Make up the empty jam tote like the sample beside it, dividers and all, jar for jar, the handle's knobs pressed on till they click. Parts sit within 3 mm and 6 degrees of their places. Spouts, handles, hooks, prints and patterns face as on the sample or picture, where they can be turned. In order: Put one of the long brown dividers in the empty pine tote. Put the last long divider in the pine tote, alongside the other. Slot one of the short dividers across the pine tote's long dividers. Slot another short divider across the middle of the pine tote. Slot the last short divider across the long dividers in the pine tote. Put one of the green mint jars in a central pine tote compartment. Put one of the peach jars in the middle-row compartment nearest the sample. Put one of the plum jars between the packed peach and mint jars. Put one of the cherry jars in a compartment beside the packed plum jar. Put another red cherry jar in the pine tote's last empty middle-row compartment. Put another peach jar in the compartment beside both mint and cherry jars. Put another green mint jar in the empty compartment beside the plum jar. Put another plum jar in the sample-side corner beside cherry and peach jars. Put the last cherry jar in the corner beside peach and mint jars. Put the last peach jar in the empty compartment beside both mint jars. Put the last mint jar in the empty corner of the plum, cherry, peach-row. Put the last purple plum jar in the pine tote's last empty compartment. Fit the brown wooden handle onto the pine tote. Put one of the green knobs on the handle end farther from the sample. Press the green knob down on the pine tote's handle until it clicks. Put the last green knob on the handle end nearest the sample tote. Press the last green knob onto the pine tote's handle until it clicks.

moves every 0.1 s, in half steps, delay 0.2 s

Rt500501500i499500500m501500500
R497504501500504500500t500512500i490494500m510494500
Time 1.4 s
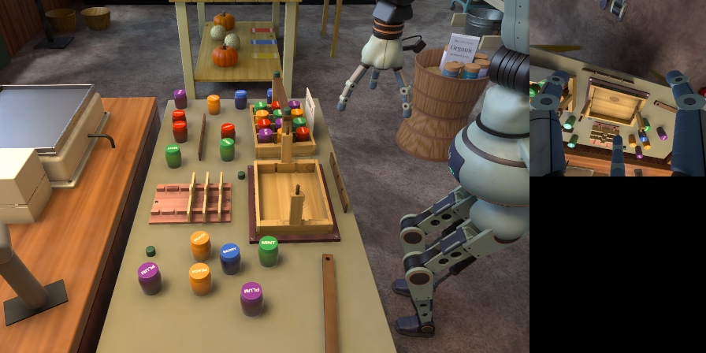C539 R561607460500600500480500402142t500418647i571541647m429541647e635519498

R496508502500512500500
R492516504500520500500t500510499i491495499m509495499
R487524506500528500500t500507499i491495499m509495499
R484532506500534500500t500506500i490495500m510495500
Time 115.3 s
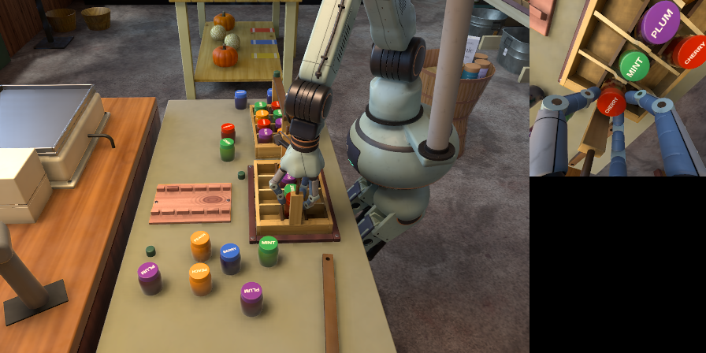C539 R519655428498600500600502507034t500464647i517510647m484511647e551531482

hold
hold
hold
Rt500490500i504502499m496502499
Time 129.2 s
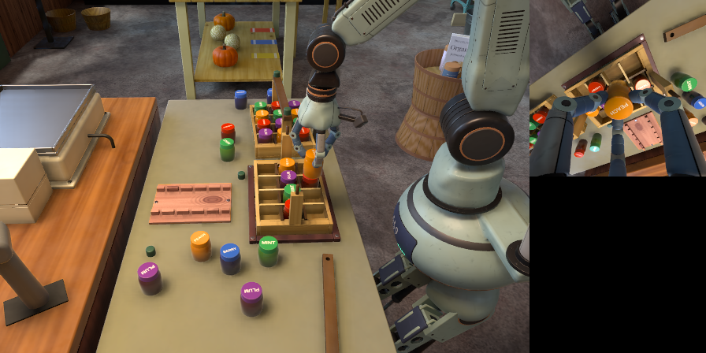C539 R528634442500600500413500451034t500476646i522513646m478513646e593513430

R502546501
R500526500
R501510498500500500500
hold
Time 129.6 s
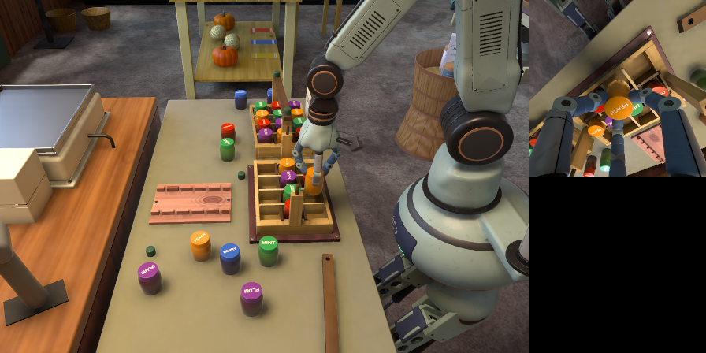C539 R529648443500600500409500459034t500476646i522513646m478513646e582516432

R500498500
hold
R500500500
R500504500
R502508501503502499500t500518492i478486488m523488488
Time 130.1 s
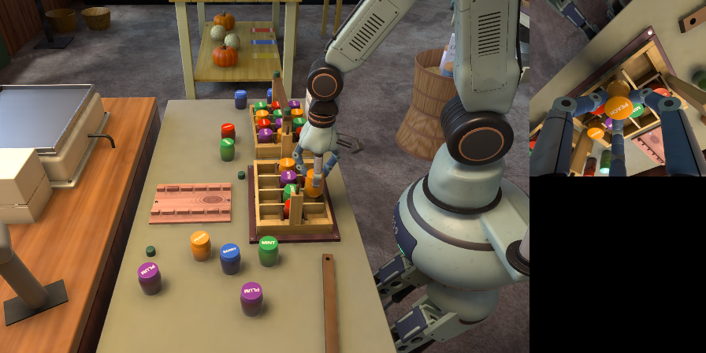C539 R530648443500600500409500459034t500476646i522513646m478513646e581516432

R502512501
R501514498500500500500
R500516500
R500520500
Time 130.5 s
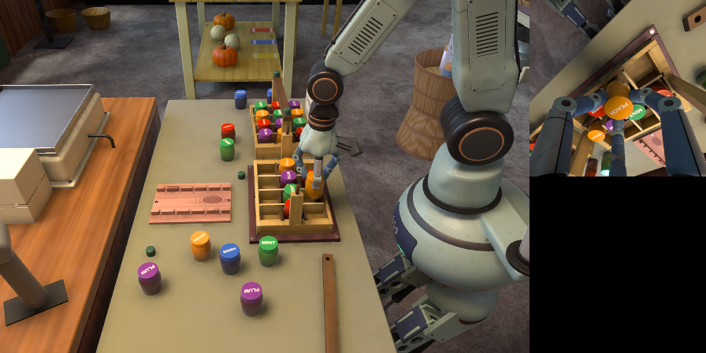C539 R530650443500600501408501460034t500476646i523513646m479513646e579516432

R500526500
R500528500
R500526500
R500520500
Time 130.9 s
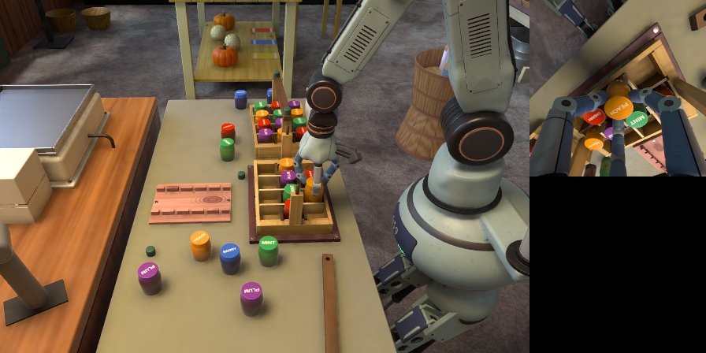C539 R530655443500600500409500459034t500476646i523513646m479513646e574518433

R500512500
R500506500
hold
hold
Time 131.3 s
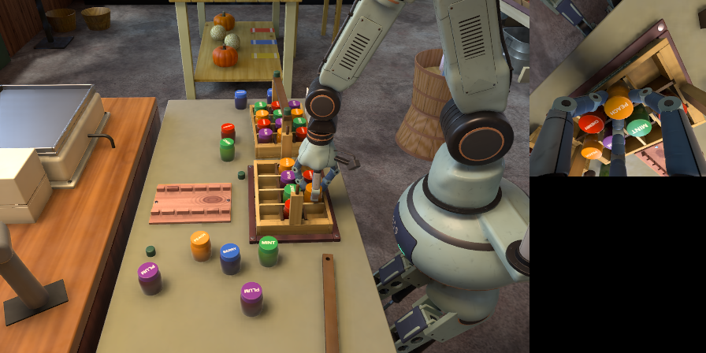C539 R530659443500600500409500460034t500476646i523513646m479513646e570520434

hold
Rt500509497i488493495m512493495
Rt500501500i499500500m501500500
Rt500498500i502501500m498501500
Rt500496500i503502500m497502500
Rt500494500i504503500m495502500
Rt500494500i504503500m495502500
